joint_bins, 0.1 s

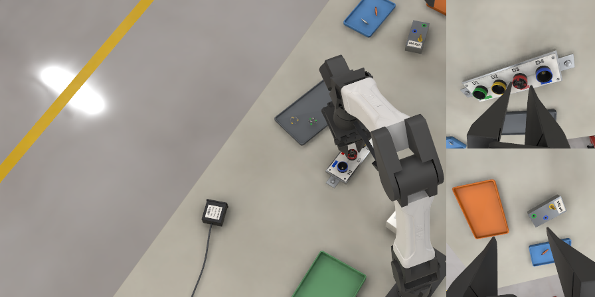R joints 0 26 74 81 87 -2, 398 -294 117, -2 5 -100, -3 100 5, 75. L joints 31 15 105 52 89 0, 336 133 41, 11 -9 -99, 51 86 -2, 26. Camera -99 792 1516, 40 -29 -87, -75 -65 -13

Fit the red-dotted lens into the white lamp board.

128 128 128 128 128 128 255 128 125 117 141 128 128 153
